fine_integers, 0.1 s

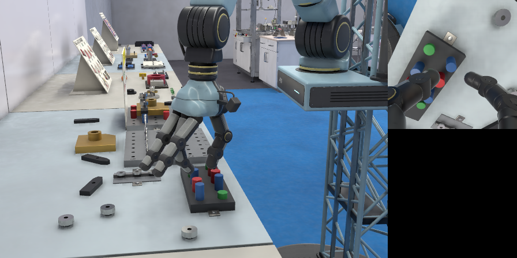R 475 520 108, 3 2 -100, 82 57 4, 35, tips 0 -31 176, 30 125 157, 0 28 178, -30 117 164. Base. Camera 521 1415 427, -4 -96 -27, -100 4 -1
47537,51959,10761,14380,27682,530,3518,0,-3054,17572,3034,12464,15682,0,2794,17798,-3034,11661,16390,0,0,0

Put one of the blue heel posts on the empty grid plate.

47545,51870,9612,14364,27669,633,3526,0,-3089,17586,3034,12515,15643,0,2810,17819,-3034,12156,15934,19,0,-3
